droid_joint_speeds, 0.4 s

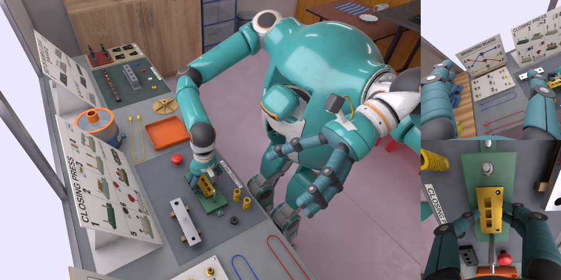R joints 73 24 -64 91 67 -94 76, 425 7 37, 0 1 -100, 100 -1 0, 34, tips 0 -26 145, 12 25 146, -12 25 146. L joints 30 88 24 136 -102 80 -66, 423 314 436, 86 -13 -50, -32 -89 -33, 126, tips 0 75 145, 12 -74 147, -12 -74 147. Torso joints 480. Base. Camera 672 495 809, -34 -61 -71, -87 49 -1

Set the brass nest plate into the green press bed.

[0.01, 0.02, 0.03, 0.05, 0.01, -0.03, 0.04, 0.66, 0.000, -0.072, 0.025, 0.000, 0.058, 0.018, 0.000, 0.058, 0.018, 0.00, 0.00, 0.00, 0.00, 0.00, 0.00, 0.00, 0.00, 0.000, 0.000, 0.000, 0.000, 0.000, 0.000, 0.000, 0.000, 0.000, 0.000, 0.000, 0.000, 0.000]
